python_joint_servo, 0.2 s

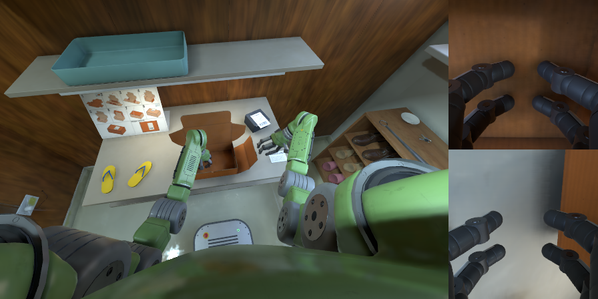R joints 30 5 38 56 150 152 7, 482 -284 86, -1 58 -82, 0 82 58, 37, tips 18 -26 146, 18 27 147, -18 26 147, -18 -26 147. L joints -20 -4 41 60 139 120 69, 480 57 17, 0 1 -100, -1 100 1, 20, tips 19 20 146, 18 -16 145, -18 -16 145, -18 17 146. Torso joints 762. Base. Camera 97 -12 793, 51 -7 -86, -14 -99 0
right.servo_j([0.517, 0.096, 0.656, 0.969, 2.615, 2.645, 0.120])
right.gripper.move(0.037)
right.move_thumb(0.018, -0.026, 0.146)
right.move_index(0.018, 0.027, 0.147)
right.move_middle(-0.018, 0.026, 0.147)
right.move_ring(-0.018, -0.026, 0.147)
left.servo_j([-0.343, -0.075, 0.714, 1.053, 2.419, 2.089, 1.209])
left.gripper.move(0.020)
left.move_thumb(0.019, 0.020, 0.146)
left.move_index(0.018, -0.016, 0.145)
left.move_middle(-0.018, -0.016, 0.145)
left.move_ring(-0.018, 0.017, 0.146)
torso.move(0.762)
base.move(0.000, 0.000, 0.000)

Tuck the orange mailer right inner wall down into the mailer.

right.servo_j([0.451, 0.044, 0.637, 1.069, 2.668, 2.598, 0.234])
right.move_ring(-0.018, -0.027, 0.146)
left.servo_j([-0.338, -0.072, 0.693, 1.052, 2.445, 2.059, 1.221])
left.gripper.move(0.023)
left.move_thumb(0.018, 0.019, 0.146)
left.move_index(0.018, -0.019, 0.146)
left.move_middle(-0.018, -0.019, 0.146)
left.move_ring(-0.018, 0.019, 0.146)
